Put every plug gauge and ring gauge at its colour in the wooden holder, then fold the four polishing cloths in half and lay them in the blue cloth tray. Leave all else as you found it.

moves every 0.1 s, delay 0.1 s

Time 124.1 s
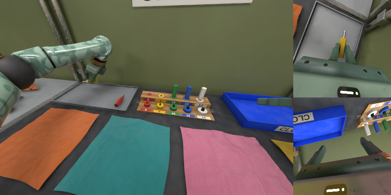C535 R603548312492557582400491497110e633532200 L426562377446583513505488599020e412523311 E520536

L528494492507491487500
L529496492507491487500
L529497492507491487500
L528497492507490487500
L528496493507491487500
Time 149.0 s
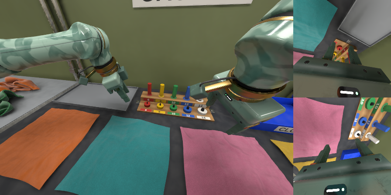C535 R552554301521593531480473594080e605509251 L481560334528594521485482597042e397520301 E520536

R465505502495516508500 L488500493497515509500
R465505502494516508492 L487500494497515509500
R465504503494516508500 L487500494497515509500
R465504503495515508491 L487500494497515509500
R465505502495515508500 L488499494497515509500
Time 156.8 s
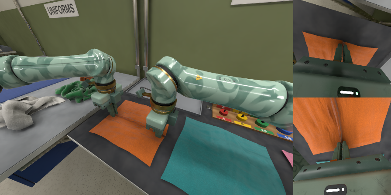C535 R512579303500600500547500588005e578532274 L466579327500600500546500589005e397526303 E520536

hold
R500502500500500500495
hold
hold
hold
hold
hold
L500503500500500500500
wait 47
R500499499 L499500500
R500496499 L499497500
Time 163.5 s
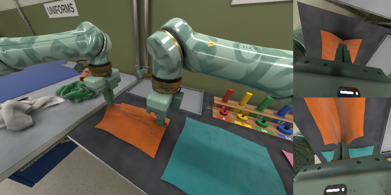C535 R512562303500600500547500588002e577522272 L466563327501600502546498589002e398519301 E520536

R501478501503501498500 L501478501503500499500
R502477503504500498500 L501477502504500498500
R503476504506500497500 L502476504506500497500
R503476506507500496500 L503476506507500496500
R504478508507500496500 L504478507507500496500
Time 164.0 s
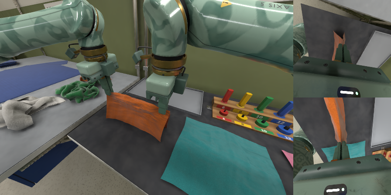C535 R513550304504600509547490588002e575512269 L467551329505599509546490588002e398514299 E520536

R505482508506500496500 L504482508507500497500
R505486507505500497500 L504486507506500497500
R503490504504500498500 L503490505504500498500
R501495502503500499500 L501494502
hold
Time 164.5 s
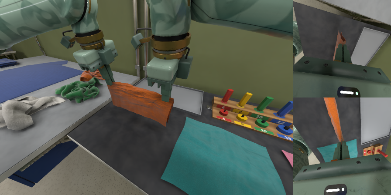C535 R515543308510598518546480587002e573505266 L469543332510598519545479587002e398512298 E520536

hold
R500499499
hold
hold
hold
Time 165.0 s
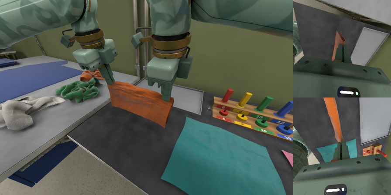C535 R515542308510598519546479586002e573504266 L469543332510598519545479587002e398512298 E520536

hold
hold
hold
hold
hold
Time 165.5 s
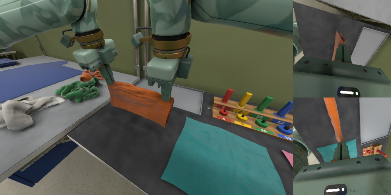C535 R515542308510598519546479586002e573504266 L469543332510598519545479587002e398512298 E520536

hold
B500497500
B500492499
B500484498
B499476497
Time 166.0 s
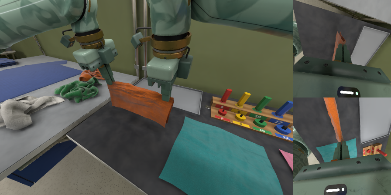C535 R515542308510598518546479586002e573504266 L469543332510598519545479587002e398512299 E520536

B499468496
L501499499 B499461495
B499455494
B498449493
B498444492
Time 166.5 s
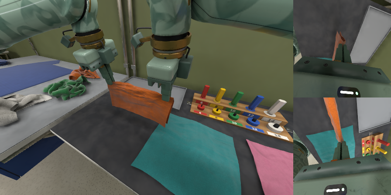C535 R515542308510598518546479586002e571504267 L469543332510598519545479587002e396512299 E520536

B498439492
B498436491
B498433491
B498430490
B498428490
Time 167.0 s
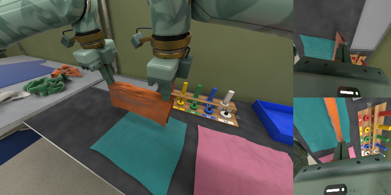C535 R515542308510598518546479586002e570505267 L469543332510598519545479587002e395512300 E520536

R501499499 B498428490
B498428491
B498430491
B498433491
B498436491
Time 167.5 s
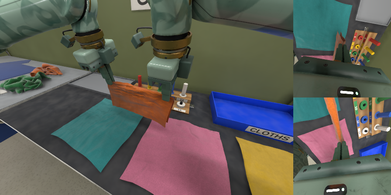C535 R515542308509598519546479586002e570504268 L469543332510598519545479587002e395512300 E520536

B498440491
B498444492
B499448493
B499455494
B499461495
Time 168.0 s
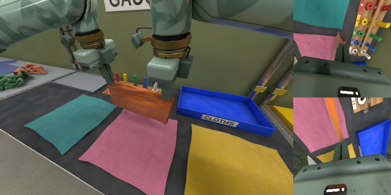C535 R515542308509598519546479586002e573504266 L469543332509598519545479587002e398512299 E520536

B499469496
B499476497
B500483497
B500491498
hold
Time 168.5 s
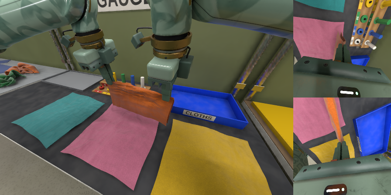C535 R515542308509598519546479586002e573505266 L469543332510598519545479587002e398512299 E520536

hold
hold
hold
hold
hold
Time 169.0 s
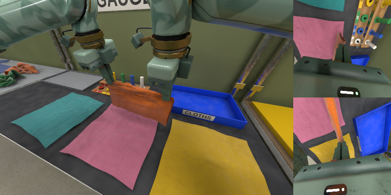C535 R515542308510598519546479586002e573504266 L469543332510598519545479587002e398512298 E520536

E499499
E483499
E456500
E426500
E410500
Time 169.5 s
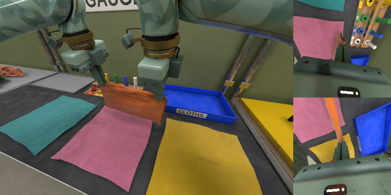C535 R503542309507598520533479592002e567505276 L454543327507598520532479592002e389512283 E512536

E416500
E443500
hold
hold
hold
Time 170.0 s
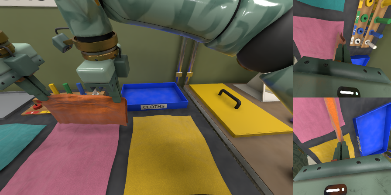C535 R480542306501598521504479598002e550505293 L428543309501598521504479598002e379512248 E495536

hold
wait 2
R505499502 L505498501
R512498505501499500500 L511498504501499500500
R519497508502498500500 L518497507502498500500
R524496511503499500500 L523496509503498500500
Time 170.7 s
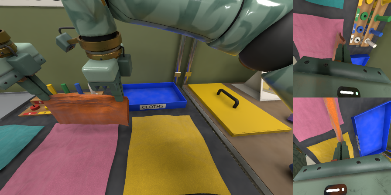C535 R483542308500598522503478598002e553504294 L430543309500598522502478598002e380511248 E494536

R530495515503498500500 L529494511504498500500
R535494518503497500500 L534494513504498500500
R537494519504498499500 L537493514504497500500
R537495518504498499500 L537493514505497500500
R537494518504497500500 L536493514505497500500
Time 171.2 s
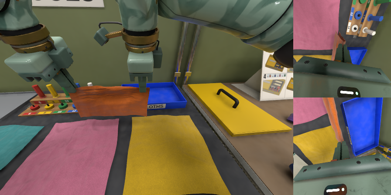C535 R499540317499596528499472596002e569504294 L448540316499596528498472596002e390505258 E494536

R537494519504497500500 L537494515504497500500
R537494519504498499500 L537494515504498500500
R536494520504498499500e529506494 L536494516505498500500
R533495523505498500500e527509495 L533494519505497500500
R529496527505498500500e521507495 L529495524505498500500
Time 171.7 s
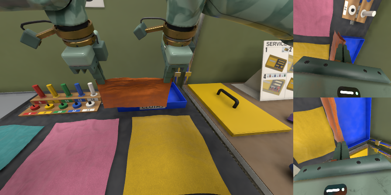C535 R519537328497594535494465593002e587505291 L467537325497594535493465593002e406499268 E494536

R522497531504499500500e513505497 L521497529505499500500
R515498533504499500500 L514498532505499500500
R510499533504500500500 L508498534504499500500
R507501534504500500500 L505500535504500501500
R505500536504500500500 L503501536504500501500
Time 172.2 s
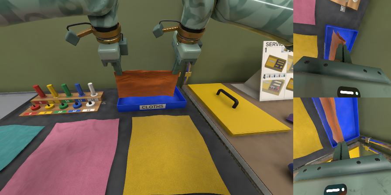C535 R529536348496591542492458591002e591509291 L477537344496591541492458591002e422502278 E494536

R505500535504500500500 L503500536505500500500
R505500535504500500500 L503499535505500500500
R504502535504500500500 L502501535504499501500
R503504532504500500500 L501504534504499501500
R503507528504500500500 L500506530
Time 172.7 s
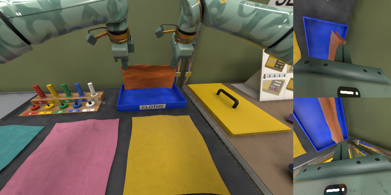C535 R531538367495588547492453588002e585512295 L479538362496588547492453588002e435509284 E494536

R501508522 L498507523503500501500
R500509517502501499500 L497509518
R499510514 L496510515
R499511512501500500500 L496511513
R499510511 L496509511502500500500
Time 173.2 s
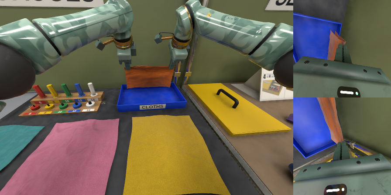C535 R531543376496587549492451587002e581515297 L480543372496587549492451587002e442514287 E494536

R499508508501500500500 L497507509
R499506506 L496505506501499501500
R500504504 L497504504
hold
L497500501
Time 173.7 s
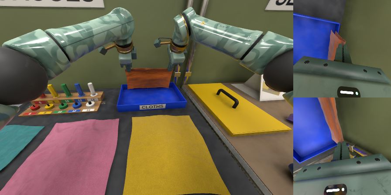C535 R531546380495587550492450586002e578518299 L479547375496587550492450586002e445517288 E494536

hold
hold
hold
hold
L497498499
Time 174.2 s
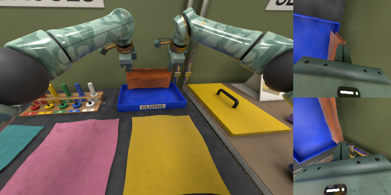C535 R531546380495587550492450586002e578518299 L479547376496586550492450586002e445517288 E494536

hold
hold
hold
hold
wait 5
R500501499 L497501499
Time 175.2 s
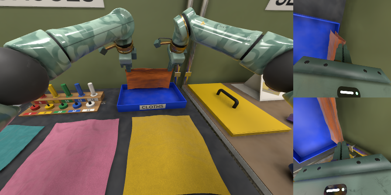C535 R531546380495587550492450586002e578518299 L479547376496586550492450586002e445517288 E494536

R500503498 L497503499
R500505498 L497505498
R500507497 L497506497
R500508493 L497507495e488498499
R501509490 L498508492
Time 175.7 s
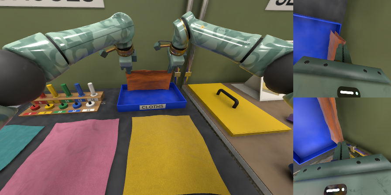C535 R531550378495587550492450586002e581520299 L479550374495586550492450586002e442517288 E494536

R501510488 L498509488
R501510487 L498509487
R501511486 L498511486
R501512485500501500500 L499512486
R501513485 L499512486
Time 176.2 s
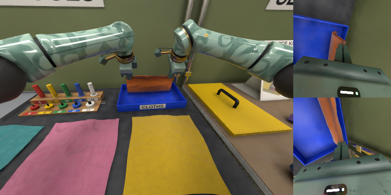C535 R531555373495586550492450586002e586522298 L480555368495586550492449586002e435517287 E494536

R501513484 L498512486
R501512485 L499512486
R501512485 L499512486
R500513485 L499512486
R500513485 L498512486
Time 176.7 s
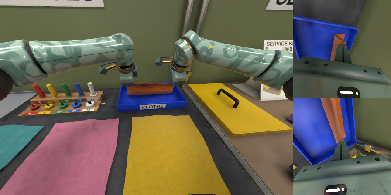C535 R532562365496586550492450586002e594526296 L481563361495586550492449586002e427518286 E494536

R500513486 L499513486
R501512486 L499513486
R501512486 L499512487
R500511487 L499510488
R500509488499500500500 L499509489499500500500
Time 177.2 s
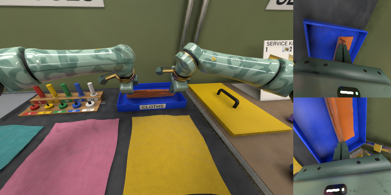C535 R533568359496586550492449586002e597528295 L481569355495586550492450586002e423519286 E494536

R500509488 L499509489
R501509488 L499509489
R501509489499500500500 L499509490
R501507491 L500507491
R500506492 L500506493499500500500
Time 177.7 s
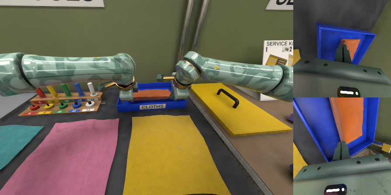C535 R533574353495587549492451587002e601531293 L481574349496587550492450586002e421520285 E494536

R500504493 L499504494
R500503495 L499502496
L500501498
L500500499
hold
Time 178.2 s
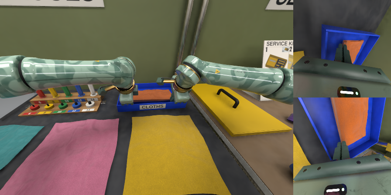C535 R533575351495587549492451587002e601531293 L482576347496587549492451587002e420520285 E494536

hold
R501498499500500500517 L499498499500499500517
hold
R500498499 L500498499
hold
hold
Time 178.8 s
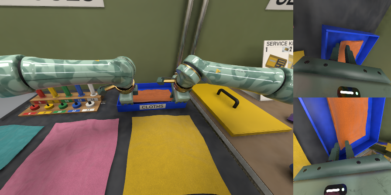C535 R533575351495587549492451587019e601531293 L481576347496587548491451587019e420520285 E494536

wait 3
R500497498 L500497498
R500495497 L500495497
R500493495 L500493495
R501491494 L501491494
R501486492 L501487492e500489496
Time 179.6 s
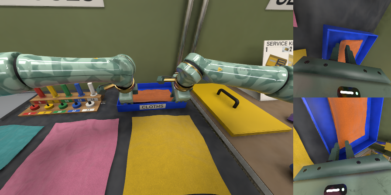C535 R533572350495587549492451587019e602530292 L481573346495587549491451587019e420518284 E494536

R501481490 L501482490e501485495
R501474487499500500500 L501475487e499483493
R502473482497500500506e503487495 L503473483498501500506e499481492
R506477467493501500500 L507477469493501500500
R510488452487501499507 L510486455488501499507
